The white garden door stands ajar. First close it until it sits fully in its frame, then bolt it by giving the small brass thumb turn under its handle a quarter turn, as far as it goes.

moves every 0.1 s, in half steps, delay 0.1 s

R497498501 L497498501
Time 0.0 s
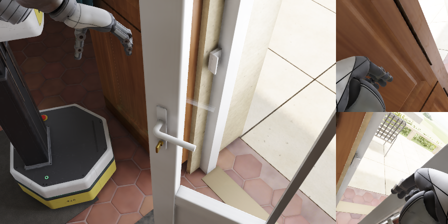C552 R457648421500600500597500525104t509490633i525612635m507613635r489613631e455578487 L437634528500600500403500475104t509510633i525388635m506387635r489387631e373550595

R495508496497504501500t501503501i500497501m500496500r500496500
R492522487493508502500t501507501i500493501m500493500r500493500
R489542475489514503500t502510500i500490500m500490500r500490500
R486564464484522503500t502511500i500490500m500489500r500489500
R485580455480526504500t502509499i500491499m500489500r500489500 L496500501
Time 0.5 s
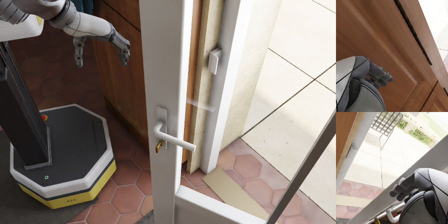C552 R456655417498600494598503518088t510499634i525603636m506604635r489604631e458581486 L437634528500600500403500475104t509510633i525388635m506387635r489387631e373550595

R485590449477526507500t501509500i500491500m500489500r500489500
R486596447475526507500t502510500i500490500m500489500r500489500
R485598449475524505500t502510500i500490500m500489500r500489500
R487598450473522504500t502511500i500489500m500489500r500489500
R491598451473520504500t502511500i500489500m500489500r500489500
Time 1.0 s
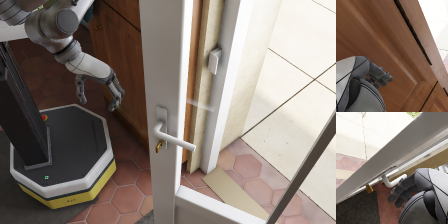C552 R452680402489596476599509493057t513514634i525588636m506587635r489587631e472599479 L437634528500600500403500475104t509510633i525388635m506387635r489387631e373550595

R493598451474516502500t502510501i500489500m500489500r500489500
R496600453472512502500t501509501i500489500m500489500r500489500
R501602452471508499500t501509500i500494500m500495500r500495500e532616485
R504604455470504496500t501503500i500494500m500495500r500496500e525624489
R508604456469498492500t501504500e518634489
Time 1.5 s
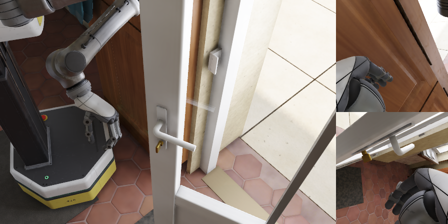C552 R452706388483588455597508479028t515528634i525573636m506573635r489573631e483626473 L437634528500600500403500475104t509510633i525388635m506387635r489387631e373550595

R513602460467490491500t500503499i500497499e507658504
R517596466468484490500t501511497i499494498m500496499e491684527
R521588475468478488500t500501500i500499500m500499500e467700542
R522576484471472486500i500501501m500501500e454676538
R522564490475468486500e453640521
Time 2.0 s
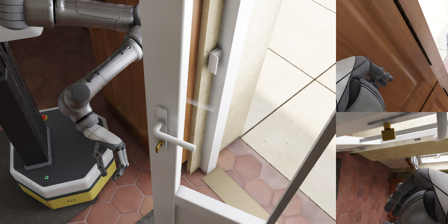C552 R457731377496572431599495490017t516534633i524568635m506568635r489571631e483669476 L437634528500600500403500475104t509510633i525388635m506387635r489387631e372550595

R522554497477466486500e458606507
R521546499479466487500
R523538501480464489500 L497498501
R523532505484462491500e461570490
R520528509487462489500
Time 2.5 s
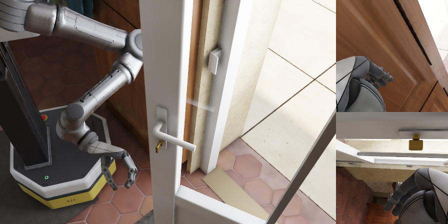C552 R464743375525557422597486521022t515531634i525570636m506570635r489571631e472697477 L437634527500600500403500475104t509510633i525388635m506387635r489387631e373550595

R518524508487462489500e448574492
R518520508488462492500e429588500
R518516510490462493500e420590501
R517514514492460493500e416584494
R517512514492460493500e414576487
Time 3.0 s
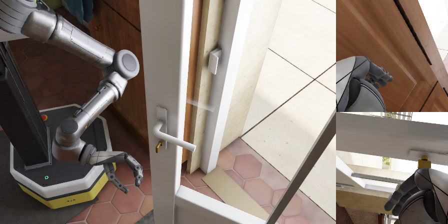C552 R471748377554546430583484554022t515531634i525570636m506570635r489571631e457718475 L437634528500600500403500475104t509510633i525388635m506387635r489387631e373550595

R515508513494460492500e414568479
R515508513496460492500e415564470
R513506513496460494500e417556465
R512504514496460494500e419548459
R512502514497460495500e421540453
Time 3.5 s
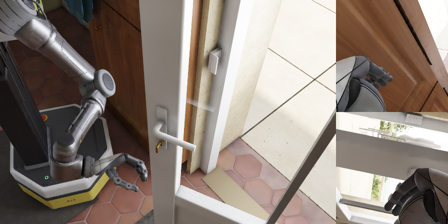C552 R476750381578540451558484580023t515531634i525570636m506571635r489571631e435735469 L437634527500600500403500475104t509510633i525388635m506387635r489387631e373550595

R512502514497460495500e423534446
R512500514499460496500e427528441
R512500514499460496500e430520435
R512500514499460496500e434514430
R512498514502460494500e438506425
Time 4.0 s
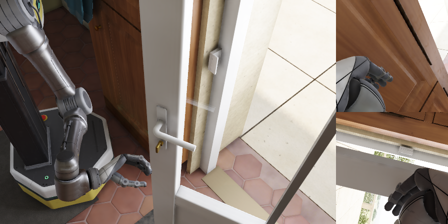C552 R481751386591536481526484595023t515531634i525570636m506571635r489571631e415744454 L437634528500600500403500475104t509510633i525388635m506387635r489387631e373550595

R512498516504460495500e444500421
R512496516503460497500e451492419
R512496516501460496500e459484418
R511496518502460494500e468478416
R511498518504462495500e480474420
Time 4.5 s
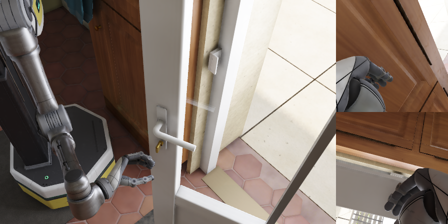C552 R484750391593533515490482598023t515531634i525570636m506571635r489571631e401743434 L437634527500600500403500475104t509510633i525388635m506387635r489387631e373550595

R511498518504464495500e494470427
R506496513501472496500e505474447
Re504486474
R499496504
R499498504500500500500
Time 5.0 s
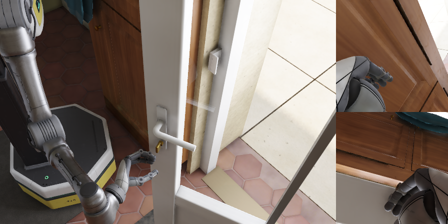C552 R486750395588530537468481593023t515531634i525570636m506570635r489571631e398737419 L437634527500600500403500475104t509510633i525388635m506387635r489387631e373550596

hold
R503498505501492498500e506492483
R506496513502478494500e512478462
R510496520501472490500e515472454
R511498525498474487500e515474461
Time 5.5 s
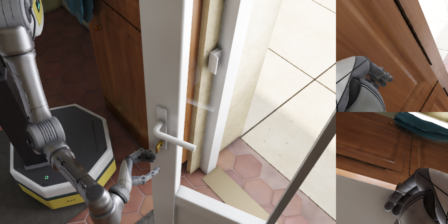C552 R487750397585527546458481589023t515531634i525570636m506571635r489571631e399735416 L437634528500600500403500475104t509510633i525388635m506387635r489387631e373550595

R512498529497482491500e506482475
R512498533e495492484
R513498538499496497500e487498489
R516498541e487498494
R524496550499498497500e489496494
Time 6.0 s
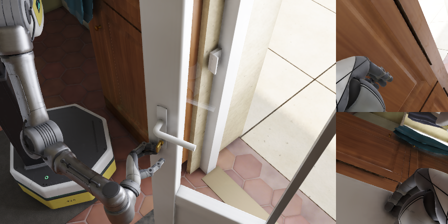C552 R491750405580523555447485583020t515531634i524569635m506567634r489570631e399732409 L436634527500600500403500475104t509510633i525388635m506387635r489387631e373550596

R529496560499498497500e492498498
R531498567499498496500i501502500m500504502e503506509
R534498570497498495500
R536498571497496495500m500505502
R538498571497496495500
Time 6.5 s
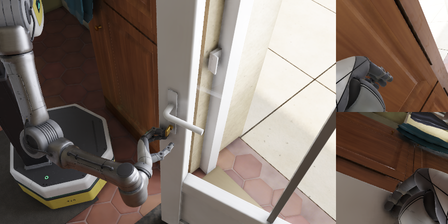C552 R499750421580521557445488582022t515531634i525571635m506568635r489571631e398732411 L437634528500600500403500475104t509510633i525388635m506387635r489387631e373550596

R540498570497498495500i499499500m500505501
R540498570499498496500
R543496569499496496500
R544496567497496495500m501502501
R546498567497496495500m501501501
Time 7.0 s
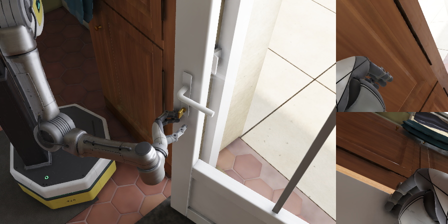C552 R511750439578519559441491580023t515531634i524570635m506571635r489571631e406736419 L437634527500600500403500475104t509510633i525388635m506387635r489387631e373550595

R546498565497498495500
R546498565497498497500
R549498564497496497500m500501500
R549498562497496495500m499500500
R550498560
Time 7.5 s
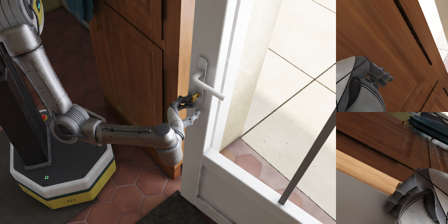C552 R524750456577517562438495578023t515531634i524570635m507571635r489571631e417736427 L437634528500600500403500475104t509510633i525388635m506387635r489387631e373550595

R547498555499498496500
R545496550499498496500
R540498545497498497500m500499500
R537498541497498497500
R533498536
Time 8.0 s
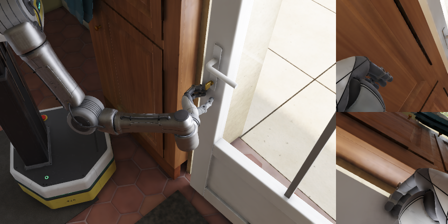C552 R536750470576515563436498577023t515531634i524570635m506571636r489571631e430733434 L437634528500600500403500475104t509510633i525388635m506387635r489387631e373550595

R530496531499500497500
R525496527
R522498524
R517498520
R513498517500498500500
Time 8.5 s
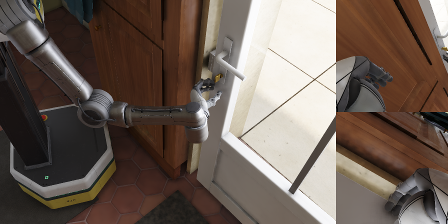C552 R544750477576514564436500577023t515531634i524570635m506570636r489571631e438730439 L437634528500600500403500475104t509510633i525388635m506387635r489387631e373550595

R510496514
R509496511
R509496511
R511496512
R509498511
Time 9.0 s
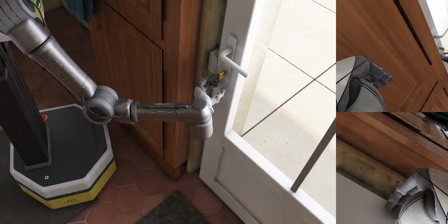C552 R548750480575514564435499576023t515531634i524570635m506570636r489571631e442728441 L437634528500600500403500475104t509510633i525388635m506387635r489387631e373550595

R509498511
R505498510
hold
hold
hold
